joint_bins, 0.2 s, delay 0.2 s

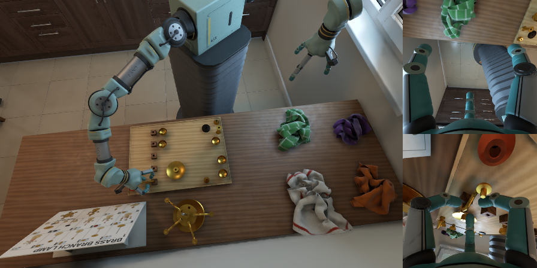R joints 41 83 -85 54 -53 69 -41, 313 -655 42, 24 37 -90, -83 56 1, 34, tips 0 -26 132, 22 13 132, -22 13 132. L joints 110 29 -89 99 -113 121 -60, 471 112 396, 0 0 -100, 0 -100 0, 142, tips 0 82 147, 71 -41 147, -71 -41 147. Torso joints 466. Base. Camera 623 -553 1010, -31 25 -92, 66 75 -2

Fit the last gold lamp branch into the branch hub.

128 128 128 127 128 129 128 50 128 133 127 124 127 128 132 126 128 128 128 128 128 128 128 128 255 128 128 128 128 128 128 128 128 128 128 128 128 128
